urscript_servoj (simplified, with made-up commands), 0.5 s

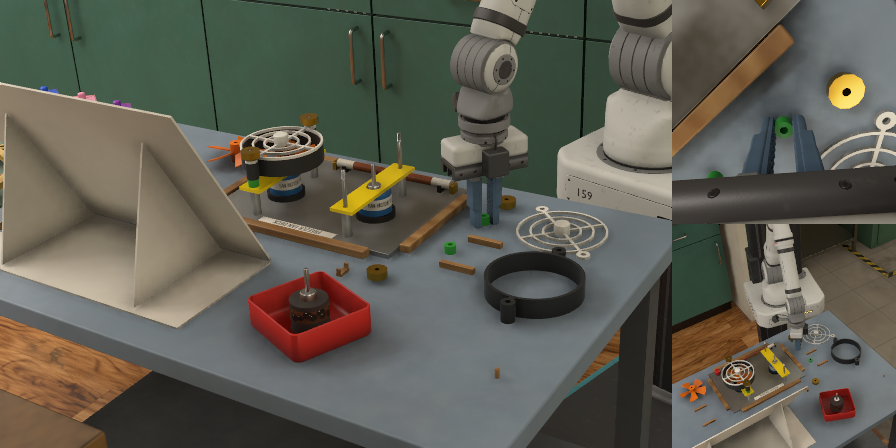R joints 4 15 133 0 31 -71, 430 -25 12, 1 0 -100, -92 39 -1, 15. Torso joints 433. Base. Camera 1481 894 699, -58 -68 -44, -74 67 -7
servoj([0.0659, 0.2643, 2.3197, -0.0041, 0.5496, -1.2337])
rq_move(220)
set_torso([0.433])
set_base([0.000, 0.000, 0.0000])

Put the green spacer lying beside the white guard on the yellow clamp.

servoj([0.0838, 0.2262, 2.3027, -0.0020, 0.6048, -1.3692])
rq_move(255)
